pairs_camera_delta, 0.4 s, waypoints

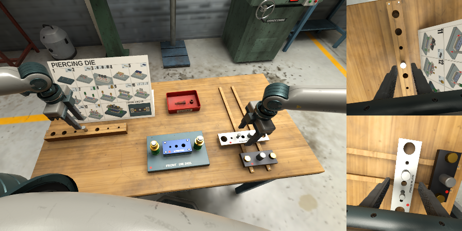R 324 87 711, 0 56 83, 11 82 -56, 76. L -410 30 685, 0 56 83, -12 -83 55, 38. Base. Head 12 56. Camera 689, 0 -56 -83

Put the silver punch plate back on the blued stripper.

R: position x=+0 y=+12 z=+18 rotation rx=+0.3 ry=-0.1 rz=+0.0 | base forward=+0 left=+0 turn_left=+0.0
